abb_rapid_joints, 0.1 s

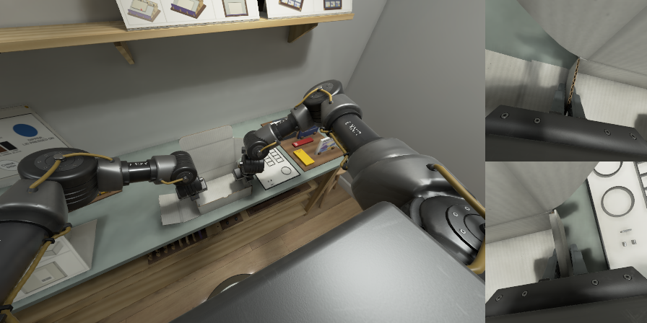R joints 89 30 -125 107 -48 -36 -19, 547 -226 23, 44 0 -90, 0 -100 0, 19. L joints 84 -4 -116 84 -63 -30 -1, 558 4 19, 45 1 -90, 2 -100 0, 8. Torso joints 778. Base. Head -25 48. Camera 119 -32 652, 61 -28 -74, -42 -91 0
T_ROB_R: MoveAbsJ [88.6,29.9,-124.7,107.2,-47.7,-36.0,-19.3], vmax, fine, tool0;
T_ROB_R: g_MoveTo 19.2;
T_ROB_L: MoveAbsJ [83.6,-3.5,-116.4,84.1,-63.2,-30.1,-1.0], vmax, fine, tool0;
T_ROB_L: g_MoveTo 7.6;
Set_torso [777.5];
Set_base [0.0,0.0,0.0];
Set_head [-24.8,48.2];

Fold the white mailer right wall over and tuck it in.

T_ROB_R: MoveAbsJ [87.5,30.4,-125.2,107.1,-45.6,-38.4,-21.1], vmax, fine, tool0;
T_ROB_R: g_MoveTo 24.0;
T_ROB_L: MoveAbsJ [84.1,-3.3,-115.4,82.8,-63.7,-26.5,-2.7], vmax, fine, tool0;
T_ROB_L: g_MoveTo 22.4;
